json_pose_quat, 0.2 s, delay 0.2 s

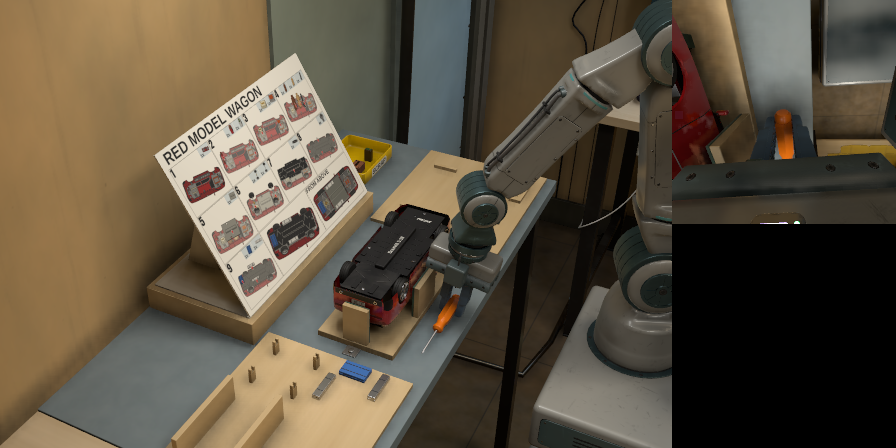R 349 116 18, 15 0 -99, -99 1 -15, 18. Camera -48 1219 983, 40 -72 -57, -88 -48 -2
{"arm": {"position": [0.349, 0.116, 0.018], "rotation": [0.053, -0.703, 0.708, -0.052], "gripper": 0.018}}

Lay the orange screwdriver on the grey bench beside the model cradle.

{"arm": {"position": [0.349, 0.116, 0.017], "gripper": 0.033}}
